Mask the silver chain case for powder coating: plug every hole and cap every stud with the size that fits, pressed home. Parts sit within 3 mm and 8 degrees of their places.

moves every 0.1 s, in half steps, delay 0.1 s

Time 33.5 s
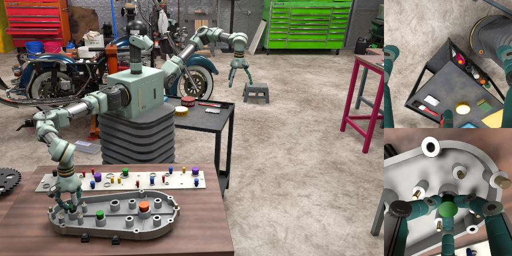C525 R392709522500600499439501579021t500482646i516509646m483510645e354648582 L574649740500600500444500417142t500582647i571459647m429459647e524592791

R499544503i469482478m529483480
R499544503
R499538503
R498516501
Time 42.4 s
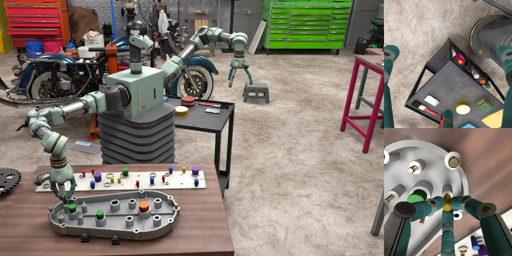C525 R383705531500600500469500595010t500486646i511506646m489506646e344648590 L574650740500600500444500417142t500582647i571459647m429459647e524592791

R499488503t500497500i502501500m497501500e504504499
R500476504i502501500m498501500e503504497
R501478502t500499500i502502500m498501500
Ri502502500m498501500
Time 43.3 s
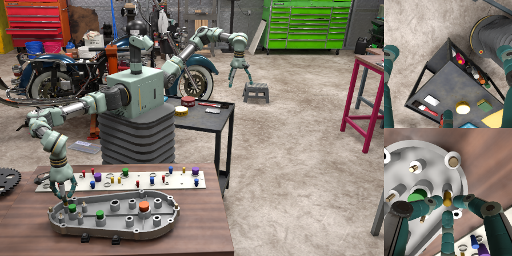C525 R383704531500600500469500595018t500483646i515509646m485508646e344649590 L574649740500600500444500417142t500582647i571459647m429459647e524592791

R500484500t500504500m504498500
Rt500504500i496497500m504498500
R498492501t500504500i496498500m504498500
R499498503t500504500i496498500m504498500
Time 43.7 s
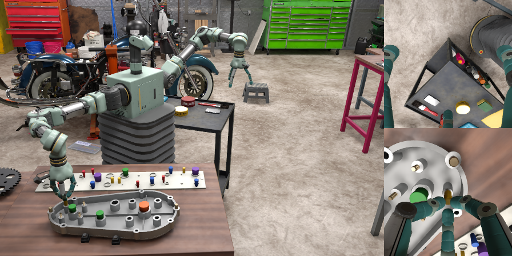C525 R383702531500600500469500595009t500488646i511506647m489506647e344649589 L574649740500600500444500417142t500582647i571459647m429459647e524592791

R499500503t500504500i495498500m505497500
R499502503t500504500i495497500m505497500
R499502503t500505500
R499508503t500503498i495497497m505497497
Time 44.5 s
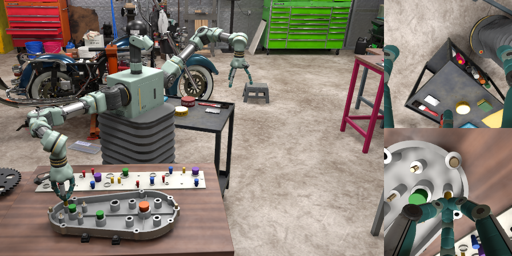C525 R383704531500600500470501595000t500492647i507503647m493503647e344649589 L574650741500600500444500417142t500582647i571459647m429459647e524592791

hold
Rt500518490i475487483m524487483
Rt500519489
Ri474486482m525486482
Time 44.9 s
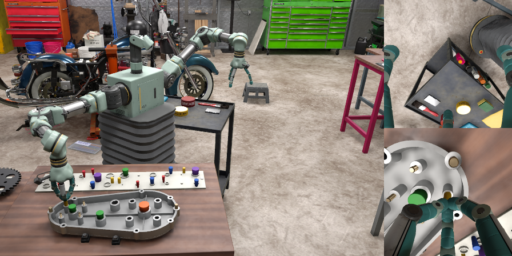C525 R383704531501600498470502595000t500493646i507503647m494503647e345649589 L574650742500600500444499417142t500582647i571459647m429459647e525592790

R497534497i474486481m525486481
R497510497t500511493i483491488m516491488
R494484500t500495498i501501496m499502496
R485470518t500485500i513509500m486509500
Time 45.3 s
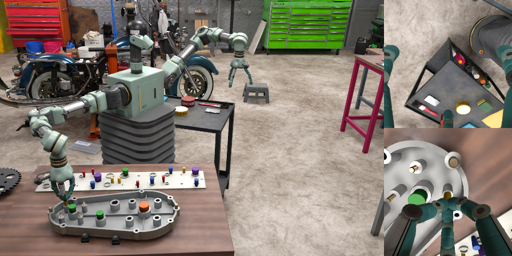C525 R383704531500600499470501595000t500493646i507503647m494503647e345649589 L574650741500600500444500417142t500582647i571459647m429459647e525592790

R475462543t500483501i516510500m485509500e466502534
R459470579t500487502i514508502e442508558
R447482605i507504501e428512578
R439492616t500498500e427510586
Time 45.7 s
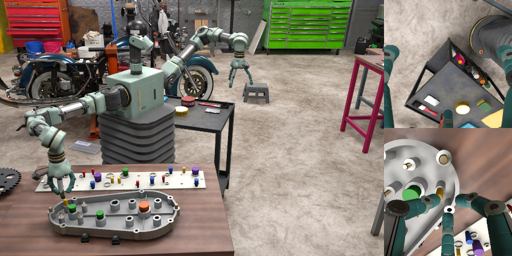C525 R380700535500600500469500595029t500477646i520511646m481511646e339649594 L574650739500600501444500417142t500582647i571459647m429459647e524592791

R439502616e430512594
R441512611e436514598
R443522606e443518600
R449532598
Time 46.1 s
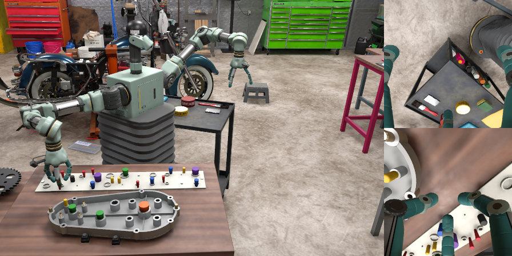C525 R369700556500600499469501595034t500475646i522512647m478512646e327651611 L574649741500600500444500417142t500582647i571459647m429459647e524592791

R455538585
R467542561
R480542537
R491530516
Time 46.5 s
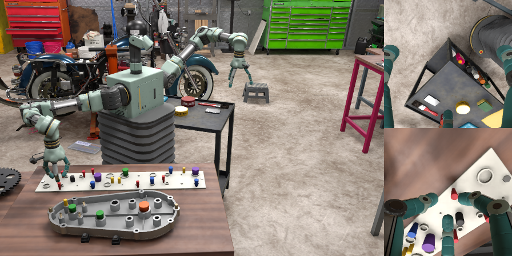C525 R362707571500600500469500595034t500475646i522513647m478512646e319655627 L574649740500600500444500417142t500582647i571459647m429459647e525592790

hold
hold
hold
hold
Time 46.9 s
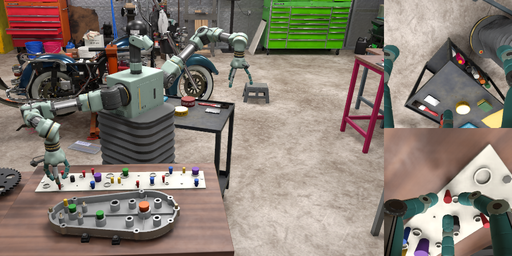C525 R361711572500600500469500595034t500475646i522513647m478512646e319656629 L574650740500600500444500417142t500582647i571459647m429459647e525592790

hold
hold
R499512503t500505500i495498500m504498500
R499524503e500520504
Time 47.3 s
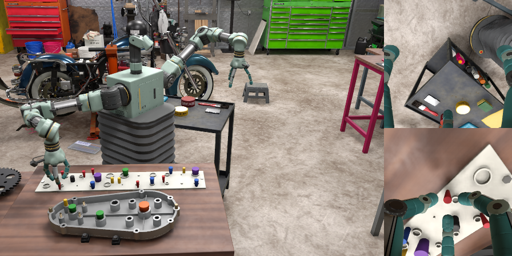C525 R361711573500600500469500595034t500475646i522513647m478512646e319656629 L574650740500600500444500417142t500582647i571459647m429459647e525592790

R499530503t500505500i495497500
R499524503t500505500i495497500m504498500
Rt500505500i495497500
Rt500505500i495497500m504498500
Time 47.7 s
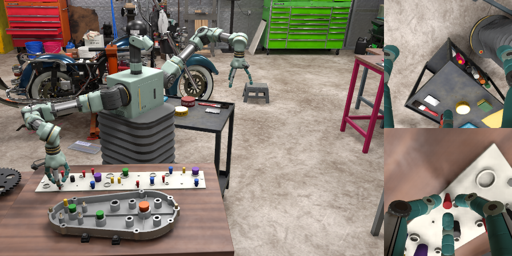C525 R361715573500600500469500595023t500481646i517510647m482510646e319659629 L574650740500600500444500417142t500582647i571459647m429459647e525592790

Rt500505500i495497499m504498500
R499498503t500505500i495497499m504498500
Rt500505500i495497500m504498500
R498496501t500499500i500499500m504497500
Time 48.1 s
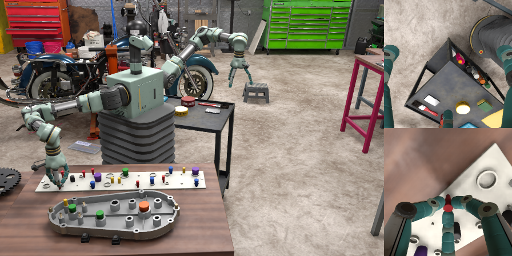C525 R361716573500600500469500595012t500487647i512507647m487508646e319660629 L574650740500600500444500417142t500582647i571459647m429459647e525592790

R498486501t500503498i497498497m503498498
R499474498t500506497i492495495m507496496
R505452485t500507497m506497496
R514438467t500505498i494497498m504497498
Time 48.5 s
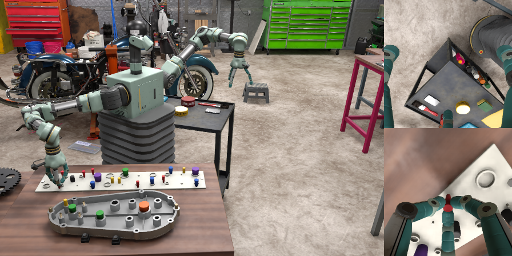C525 R361714572500600500469500595010t500488647i511506646m488507646e319659629 L574650740500600500444500417142t500582647i571459647m429459647e525592790

R527432439e526470431
R537440416
R544450399m505497497
R545462392
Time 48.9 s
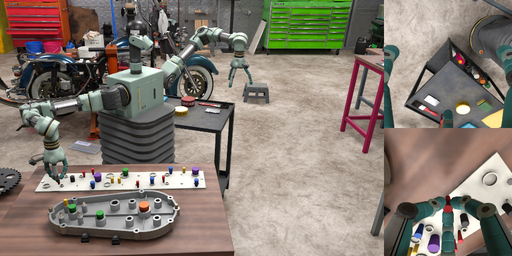C525 R364704564500600500469500595010t500488647i510506647m488507646e322653619 L574649741500600500444500417142t500582647i571459647m429459647e525592790

R545472390
R546480389e573486403
R546486389i495496497
R548490388
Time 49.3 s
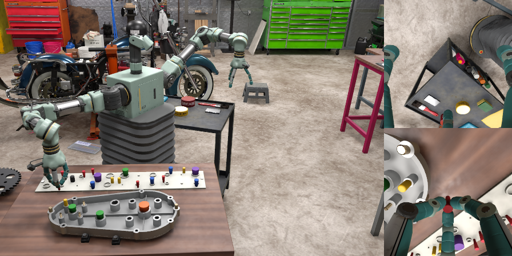C525 R372698544500600501469499595009t500488647i510506647m488507646e333648602 L574650740500600500444500417142t500582647i571459647m429459647e525592791

R546494389t500506497i494496496m506497497
R548496388i493495496m507496497
R548498388t500507497
R547502391m507496496
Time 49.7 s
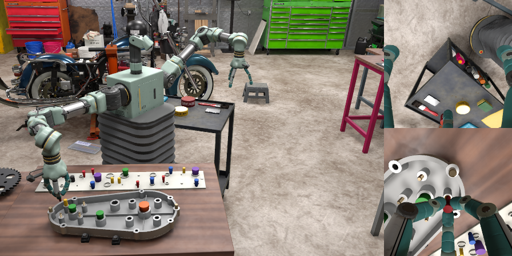C525 R381698524500600501469499595009t500488646i510506646m488507646e348647586 L574650740500600500444500417142t500582647i571459647m429459647e524592791

R542508401
R535516417
R522522445
R510524471
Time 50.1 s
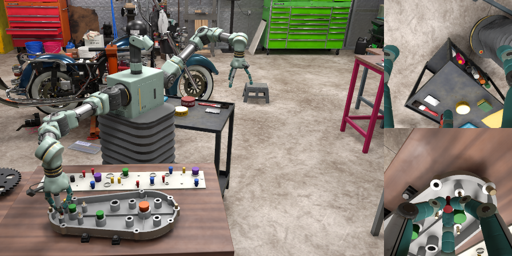C525 R389700506500600501469499595009t500488647i510506646m488507646e370647573 L574650740500600500444500417142t500582647i571459647m429459647e524592791

R501516491t500505497i494496496m505496497
Rt500504498i495497497m504497498
hold
hold
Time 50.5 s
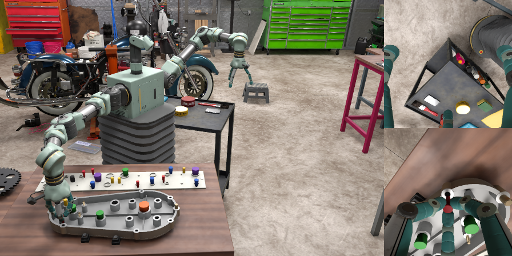C525 R390703502500600500469500595009t500488646i510506646m488507646e376648571 L574649740500600500444500417142t500582647i571459647m429459647e524592791

hold
hold
hold
hold
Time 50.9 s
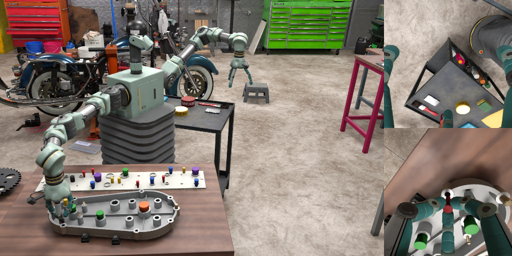C525 R390703502500600500469500595009t500488646i510506646m488507646e376648571 L574650740500600500444500417142t500582647i571459647m429459647e524592791

R500494504
hold
hold
hold
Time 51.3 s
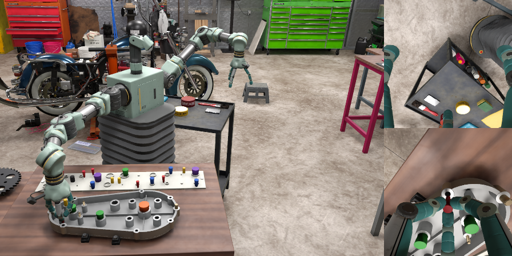C525 R390703502500600500469500595009t500488646i510506646m488507646e376648571 L574649740500600500444500417142t500582647i571459647m429459647e524592791

R501502502
R501510502
R501516502
R499518503
R499512503
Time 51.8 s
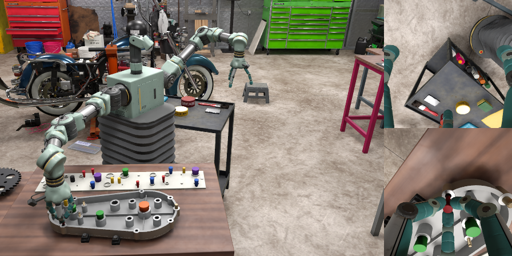C525 R390705501500600500469500595009t500488646i510506646m488507646e377648571 L574650740500600500444500417142t500582647i571459647m429459647e524592791

hold
hold
hold
R499506503t500507497i493495497m507496497
R497518503t500512494i486491492m514492492
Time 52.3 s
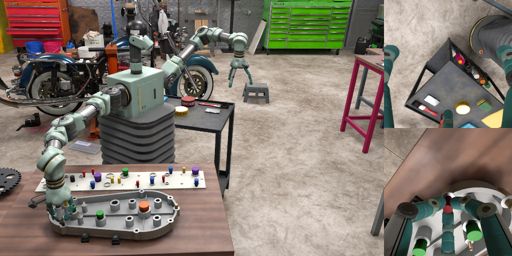C525 R390707501500600500469500595009t500488646i510506646m488507646e377649571 L574649740500600500444500417142t500582647i571459647m429459647e524592791

R499522503t500518490i479487485m521488486
R500522504t500518489i479487484m521487485
R499534503t500520488i476486482m523486483
R499546503t500522486i474485480m525485481
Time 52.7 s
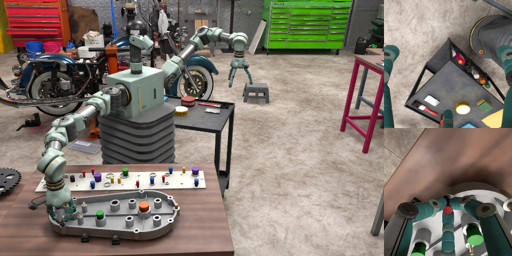C525 R390709501500600500469500595007t500489646i509505645m489507645e377650571 L574650741500600500444500417142t500582647i571459647m429459647e524592791

R499546503t500524485i471484477m528484478
R500540500
R500514500i472485478m527485480
R499488498
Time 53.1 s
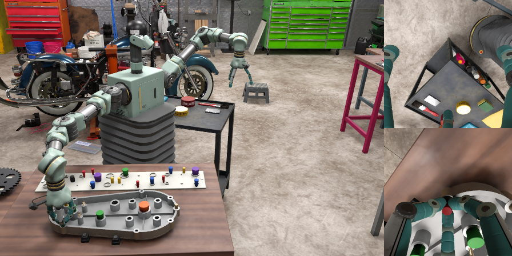C525 R390710502501600498470502595006t500489645i509504644m490505643e377651571 L574650742500600500444499417142t500582647i571459647m429459647e525592790

R500484500
hold
Ri471483476m528482477
hold
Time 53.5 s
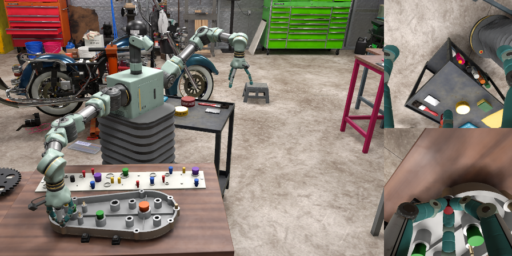C525 R390709501500600500470500595006t500490645i509506645m490508645e377650571 L574649739500600500444500417142t500582647i571459647m429459647e524592791

hold
R501494504t500518489i477486482m523486483
R501496504t500506497i491495496m508495496
Rt500499500i500501500m499500500
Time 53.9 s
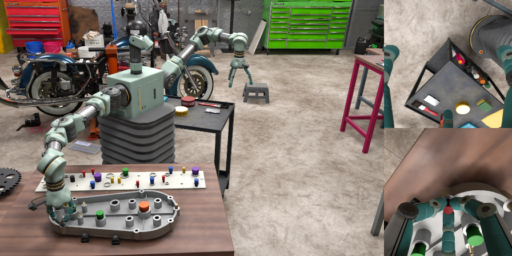C525 R390709501500600500470500595007t500490646i509506645m489507645e376650571 L574649740500600500444500417142t500582647i571459647m429459647e524592791

R500490504t500498500i502501500m498501500
R500474506t500497499i502502499m498502499
R499458513t500497499i503502499m497502499
R490458538500496500500t500486500i511507500m489506501
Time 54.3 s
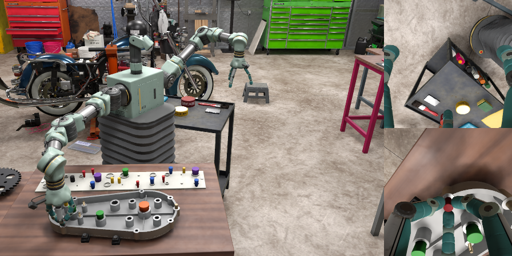C525 R390707501500600500469500595014t500486646i513508646m487509645e377649571 L574649740500600500444500417142t500582647i571459647m429459647e524592791

R484468566500494500500i512507501
R474482593500492500500
R471490613500490500500
R470494626500490500500e382494573
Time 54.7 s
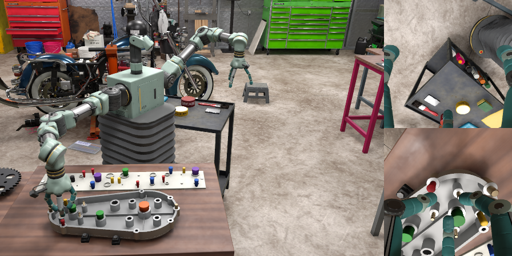C525 R388702512500600500466500594038t500473646i524514646m477514646e363647576 L574649740500600500444500417142t500582647i571459647m429459647e524592791

R470498633502488499500m499500500e390498577
R471498634502488499500e403504578
R473498634502488499500
R470498633502488499500
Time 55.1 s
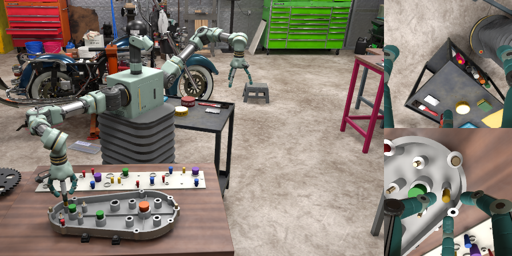C525 R382702534499600499460501591040t500473646i525515647m476514646e343647590 L574649740500600500444500417142t500582647i571459647m429459647e524592791

R470500633502488499500
R468498633501488497500
R468500633502488499500e438506591
R467502631502490499500t500499500e443510594
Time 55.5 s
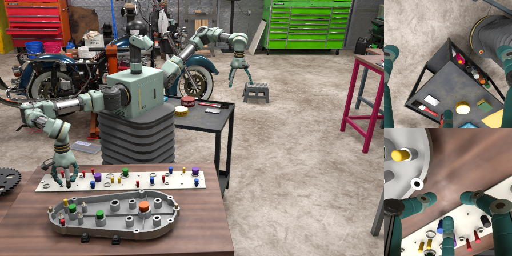C525 R377702557500600499453501588040t500473646i525515647m476514646e330646606 L574650740500600500444500417142t500582647i571459647m429459647e524592791

R469510631502488499500e452514596
R471520624502488499500e454514600
R475530612502488499500e465516590
R481538588502490499500
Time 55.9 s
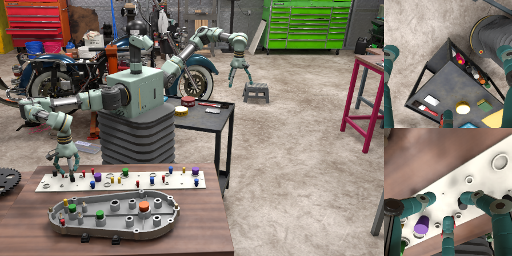C525 R372705579500600499447501585041t500472646i525515647m476514646e320648623 L574649740500600500444500417142t500582647i571459647m429459647e525592790

R485544559
R490538531
R494524513
hold
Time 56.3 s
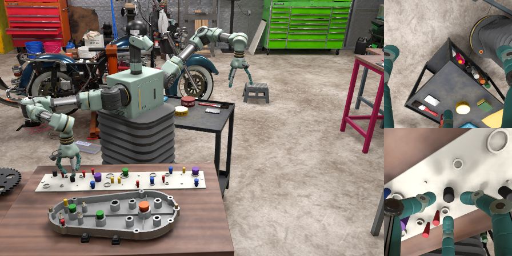C525 R370712589500600500444500583041t500472646i525515647m476514646e317651634 L574650741500600500444500417142t500582647i571459647m429459647e525592790

hold
hold
hold
hold
hold
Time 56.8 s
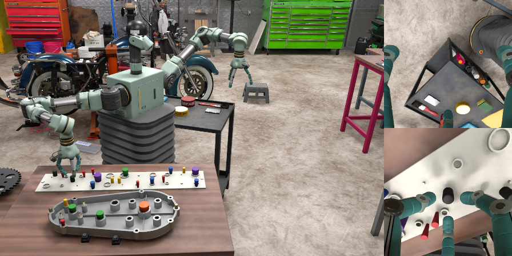C525 R370712589500600500444500583041t500472646i525515647m476514646e317652634 L574650740500600500444500417142t500582647i571459647m429459647e525592790

R497500499
hold
hold
R498498501
